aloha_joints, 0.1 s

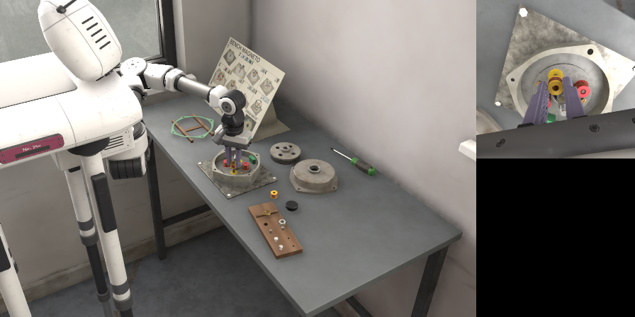R joints -67 106 82 131 73 86 79, 595 -5 72, 0 0 -100, -60 80 0, 21. Torso joints 577. Base. Camera -118 -1211 1065, 42 70 -57, 85 -52 0
[-1.169, 1.845, 1.426, 2.278, 1.272, 1.500, 1.385, 0.19, 0.577, 0.000, 0.000, 0.000]

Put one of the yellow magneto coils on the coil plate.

[-1.169, 1.841, 1.436, 2.280, 1.281, 1.495, 1.384, 0.00, 0.577, 0.000, 0.000, 0.000]
